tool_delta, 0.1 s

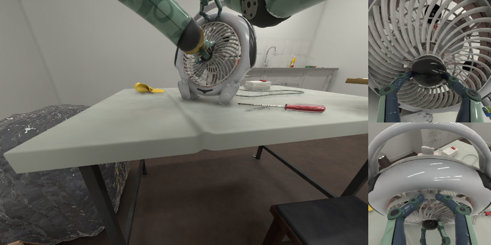R 97 -162 529, 37 58 72, 89 -1 -45, 14, tips 0 -12 96, 0 13 97. L 84 -49 501, 45 15 88, 68 -70 -22, 41, tips 0 24 96, 0 -27 97. Head -10 23. Camera 877, 0 39 92, 100 0 0

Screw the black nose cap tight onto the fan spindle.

R498500502500500500503t500497501i500500500 L501501501500500552485t500487497i500526493
